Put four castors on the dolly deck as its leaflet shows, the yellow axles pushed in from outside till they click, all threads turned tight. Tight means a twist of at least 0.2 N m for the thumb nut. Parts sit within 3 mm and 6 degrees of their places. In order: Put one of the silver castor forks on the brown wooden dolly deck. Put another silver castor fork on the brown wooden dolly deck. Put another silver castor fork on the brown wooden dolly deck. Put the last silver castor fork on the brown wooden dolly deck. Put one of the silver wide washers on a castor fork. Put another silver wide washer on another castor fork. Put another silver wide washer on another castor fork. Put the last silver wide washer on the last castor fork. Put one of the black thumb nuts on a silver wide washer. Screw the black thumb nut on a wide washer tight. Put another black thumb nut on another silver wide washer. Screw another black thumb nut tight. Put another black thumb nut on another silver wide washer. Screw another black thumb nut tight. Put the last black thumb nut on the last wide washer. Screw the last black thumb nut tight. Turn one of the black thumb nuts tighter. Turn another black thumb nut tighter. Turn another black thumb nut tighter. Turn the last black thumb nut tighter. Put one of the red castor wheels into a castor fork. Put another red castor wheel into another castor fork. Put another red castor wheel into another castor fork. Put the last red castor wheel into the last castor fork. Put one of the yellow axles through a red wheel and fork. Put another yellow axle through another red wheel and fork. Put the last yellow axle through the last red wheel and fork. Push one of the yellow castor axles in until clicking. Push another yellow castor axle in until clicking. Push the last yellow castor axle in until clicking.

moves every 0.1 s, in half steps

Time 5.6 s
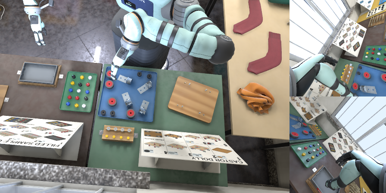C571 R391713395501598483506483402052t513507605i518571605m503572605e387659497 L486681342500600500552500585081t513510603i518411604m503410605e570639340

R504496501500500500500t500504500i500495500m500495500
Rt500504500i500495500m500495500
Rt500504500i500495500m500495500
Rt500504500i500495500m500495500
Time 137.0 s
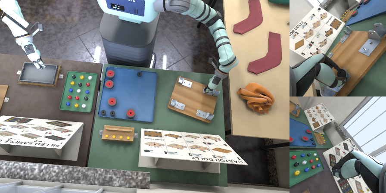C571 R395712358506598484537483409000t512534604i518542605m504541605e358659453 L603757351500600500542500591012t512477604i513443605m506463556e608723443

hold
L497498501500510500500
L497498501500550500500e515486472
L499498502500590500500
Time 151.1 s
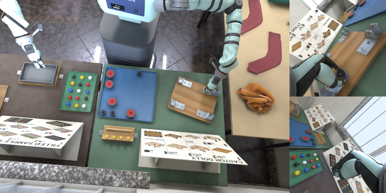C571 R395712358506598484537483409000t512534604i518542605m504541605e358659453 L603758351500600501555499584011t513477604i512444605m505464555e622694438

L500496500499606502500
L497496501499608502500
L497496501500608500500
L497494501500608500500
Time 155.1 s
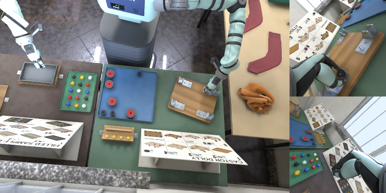C571 R395712358506598484537483409000t512534604i518542605m504541605e358659453 L603758351500600501557499582012t513478604i513442605m506463561e624689436

L500498500497600501500t500494499i501507499m500500498
L500498500499608502500
L499496502500610500500m500500497
L497496501500610500500t499493499m500500497
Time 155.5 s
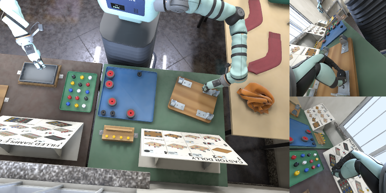C571 R395712358506598484537483409000t512534604i518542605m504541605e358659453 L603758351500600499599500517012t514478604i513444605m505463559e622695422

L498496499500610500500
L500496500501610498500t499495499i500503499
L499496502501608496500t499498500i500501500m500500501
L499496502501592498500t499500500i500499500
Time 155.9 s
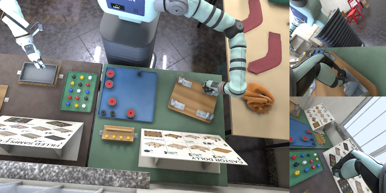C571 R395712358506598484537483409000t512534604i518542605m504541605e358659453 L603758351499600499579500438012t515479605i513444605m505463557e619696404

L499496502501516498500t499501500i500498500
L499496502501434498500t499502500i500498500m500500501
L500496504501400498500i500498500
L502498505501392498500
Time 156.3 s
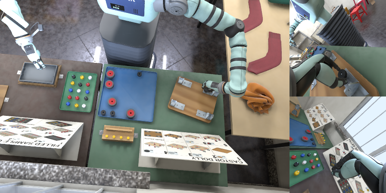C571 R395712358506598484537483409000t512534604i518542605m504541605e358658454 L602757351500600500592500462016t514481605i513442605m505463558e620694408

L501498503500390500500t500501499e515502588
L501498503500392500500
L501498503500392500500m500500502
L499496502500390500500t499497500i500502500m500500504
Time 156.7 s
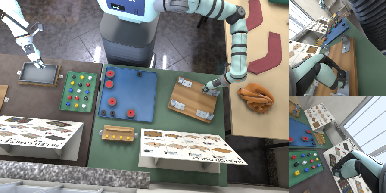C571 R395712358506598484537483409000t512534604i518542605m504541605e358659453 L603758351500600501591499542017t514482604i513441605m505464559e623693427

L501496503498392499500t499496500i500504500
L501498503498406499500
L499498502497478501500t500499500i500501500e499500514
L497498501497562501500t500496499i500505498m500500499
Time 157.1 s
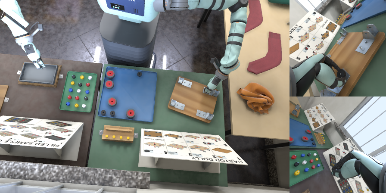C571 R394712358506598484537483409000t512534604i518542605m504541605e358659453 L603757351500600501555499583013t513479604i513442606m505464562e624688436

L497498501497600501500i501506498m500500497
L499498502499608502500t500494499i501507499
L499496502500610500500m500500497
L499494502500610500500m500500497
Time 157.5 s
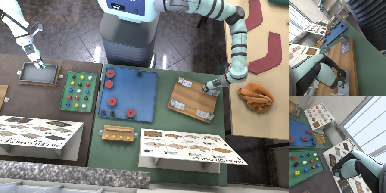C571 R395712358506598484537483409000t512534604i518542605m504541605e358659453 L603758351500600499598500518012t513478604i513444605m506464559e622695422

L499496502501608498500
L499496502501608498500t499495499i500504499
L499496502501610498500t500498500i500501500m500500501
L500496500501600498500t499500500i500499500
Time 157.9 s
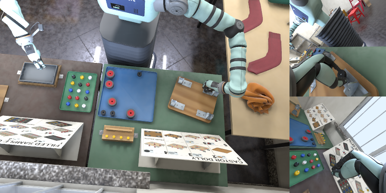C571 R395712358506598484537483409000t512534604i518542605m504541605e358659453 L602758351499600499580501439013t514479604i513445605m506463557e619696404

L500496500501524496500t499501500i500498500
L501496503501440496500t499502500i500498500
L502496505501402498500i500498500
L502496505500392500500t500502500e519500578
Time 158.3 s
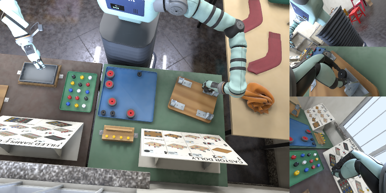C571 R395713358506598484537483409000t512534604i518542605m504541605e358658454 L602757350500600500591500459016t513481605i513442606m506463558e620694408

L501498503500390500500t500501500i500498500m500500501
L501498503500390500500
L499498502500390500500m500500503
L501498503500390500500t500497500i500503500m500500504
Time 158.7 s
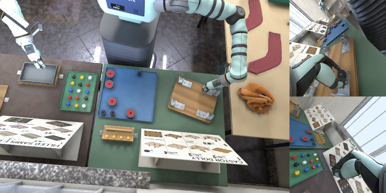C571 R395712358506598484537483409000t512534604i518542605m504541605e358659453 L602758351500600501591499541018t513482605i513440606m506464560e623694427

L501496503498392499500m500500503
L501496503498398499500t500498500i500502500
L497496501497432501500t500499500i500502500
L495496502t500495499i501506499m500500499
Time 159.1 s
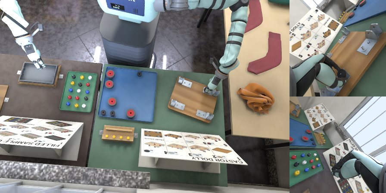C571 R395712358506598484537483409000t512534604i518542605m504541605e358659453 L603757351500600501544499590014t513479605i513442606m506464562e624684436

Lt500493498i501508498m500500497
Lt500492498i500508498
Li500507498m500500497
Lm500500497e495530513
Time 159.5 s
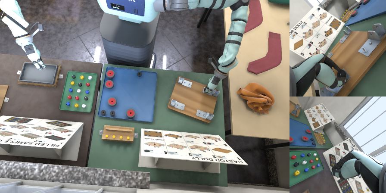C571 R395712358506598484537483409000t512534604i518542605m504541605e358659453 L603757351500600500542500591012t513478604i513444605m506464559e624683436

Le484576530
Lt501494499m500500497e474596533
Le465600523
Le458600514
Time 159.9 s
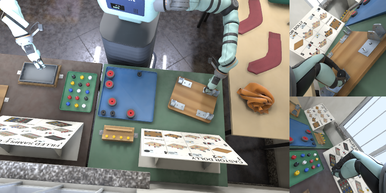C571 R395712358506598484537483409000t512534604i518542605m504541605e358659453 L603757351500600500542500591012t513478604i512444605m506463556e619702443

L500496500m500499498e451600504
Le446596496
Le454570491
hold
